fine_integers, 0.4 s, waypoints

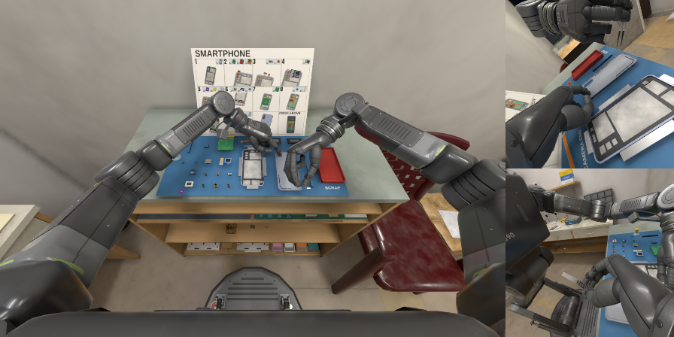R 341 -126 107, -76 9 -65, 9 100 4, 3, tips 14 38 124, 23 55 125, 6 55 125, -10 43 56, -22 41 51. L 530 -37 15, -2 -16 -99, 9 98 -16, 0, tips 32 -78 94, 29 -110 121, 5 -40 64, -10 -37 59, -22 -37 55. Base. Head 0 50. Camera 89 -1 494, 61 0 -79, 0 -100 0
34063,-12629,10656,-840,-22772,-890,275,1427,3756,12392,2320,5518,12476,576,5543,12539,-1025,4318,5597,-2182,4146,5108,52966,-3712,1529,-1355,-31205,2490,0,3244,-7821,9426,2908,-10994,12146,540,-4027,6380,-1005,-3749,5911,-2211,-3707,5493,0,0,0,-17,8744

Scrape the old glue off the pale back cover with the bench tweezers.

34134,-9139,7905,-924,-22830,-961,0,1609,5286,11871,2174,4698,12173,566,4788,12186,-1063,4276,5553,-2139,4142,5103,52931,-3537,1047,-1376,-31248,2177,0,3311,-7755,9447,2832,-10325,12311,542,-4029,6370,-1008,-3754,5889,-2193,-3710,5493,-1,-7,-1,-39,8723
